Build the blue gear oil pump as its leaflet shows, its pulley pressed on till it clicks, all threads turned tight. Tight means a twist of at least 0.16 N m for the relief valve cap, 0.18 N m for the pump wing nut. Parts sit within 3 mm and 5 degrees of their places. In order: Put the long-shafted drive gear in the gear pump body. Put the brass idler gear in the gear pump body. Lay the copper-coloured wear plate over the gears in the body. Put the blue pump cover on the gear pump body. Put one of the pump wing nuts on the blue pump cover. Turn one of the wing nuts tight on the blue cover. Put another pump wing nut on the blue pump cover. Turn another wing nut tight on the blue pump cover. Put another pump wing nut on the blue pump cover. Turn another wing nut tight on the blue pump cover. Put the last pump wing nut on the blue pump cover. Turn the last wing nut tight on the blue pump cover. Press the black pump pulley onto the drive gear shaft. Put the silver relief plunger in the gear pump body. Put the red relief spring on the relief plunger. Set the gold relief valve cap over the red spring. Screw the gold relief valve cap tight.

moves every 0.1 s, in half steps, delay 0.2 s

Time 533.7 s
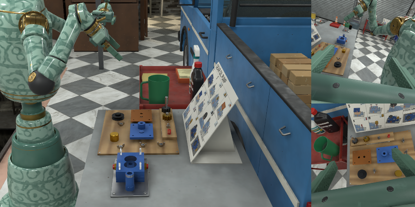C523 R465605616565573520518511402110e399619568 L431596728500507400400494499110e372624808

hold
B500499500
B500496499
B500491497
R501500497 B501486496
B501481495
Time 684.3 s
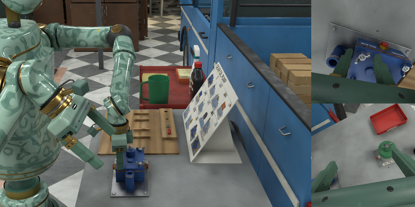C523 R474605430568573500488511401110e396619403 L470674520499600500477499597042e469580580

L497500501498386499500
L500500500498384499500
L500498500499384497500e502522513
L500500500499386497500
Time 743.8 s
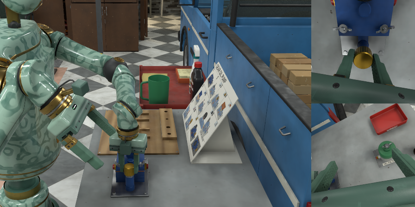C523 R474605430568573500488511401110e396619403 L480672507499600500598501482034e465610577

hold
L499498502501548498500
L499498502503596499500
L499498502503614499500
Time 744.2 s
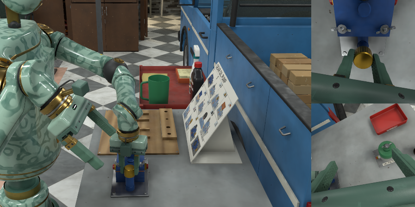C523 R474605430568573500488511401110e396619403 L480673507499600500598501482034e464610577

L499498502503616499500
L501498503504616499500
L502498501504614499500
L502498501504614499500
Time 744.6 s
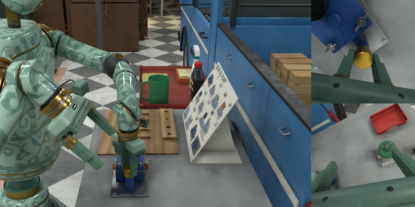C523 R474605430568573500488511401110e396619403 L480673507500600500558500419034e466605577

L502498501504616499500
L502498501504616499500
L502498501504616499500
L502498501505616497500
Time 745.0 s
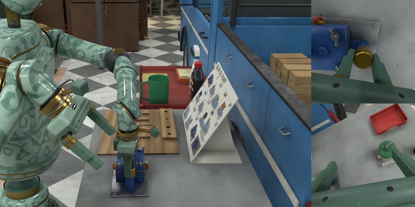C523 R473605430568573500488511401110e396619403 L480673507500600499477499403034e467600576

L502498501505616497500
L500498500505616497500
L500498500505614497500
L500498500503614497500e499488496
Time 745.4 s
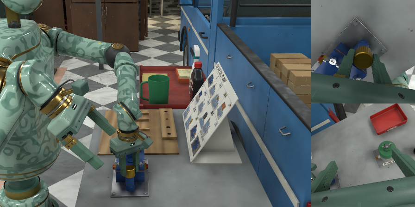C523 R474605430568573500488511401110e396619403 L480673507499600499411499454034e467595575

L500498500504616495500
L500498500504616495500
L500498500503614497500
L500498500503614499500
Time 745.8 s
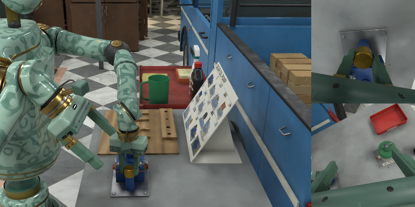C523 R474605430568573500488511401110e396619403 L480673507500600500407500537034e467592573

L500498500503616499500
L499498502504616501500
L499500502504608501512
L499500502504568501500
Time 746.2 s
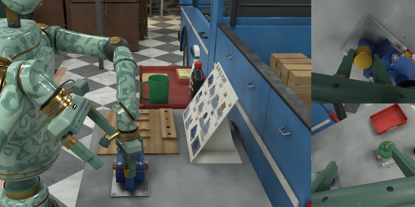C523 R474605430568573500488511401110e396619403 L480673507501600499467501594034e467589572

L499500502502524501500
hold
L499498502500492500500
L499498502500452500500
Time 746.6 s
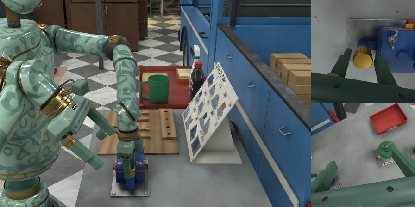C523 R474605430568573500488511401110e396619403 L480673507500600499518501598046e467588572

L499498502498406499500
L500500500498384499500e501518509
L500500500498382499500
L499500502498382499500
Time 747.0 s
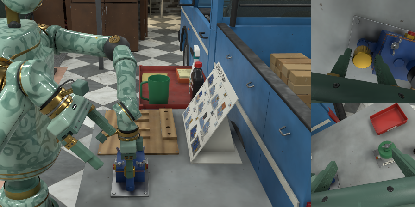C523 R474605430568573500488511401110e396619403 L480673507500600499483501599046e467588572

L498498499496382499500
L498500499496382499500
L500500500496382499500
L499500502498382499500
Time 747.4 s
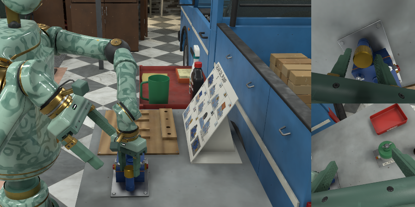C523 R474605430568573500488511401110e396619403 L480673507500600500414500550046e467592573

L497500501498382499500
L498498499499382497500
L498498499498382499500
L500498500496382499500
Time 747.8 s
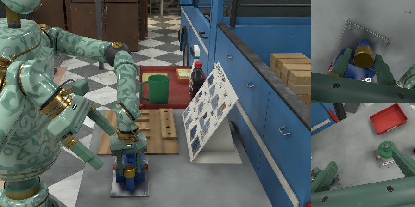C523 R474605430568573500488511401110e396619403 L480673508500600500406500466046e467595574

L499500502498382499500
L497500501498382499500e496528505
L498500499499382497500
L498500499498382499500
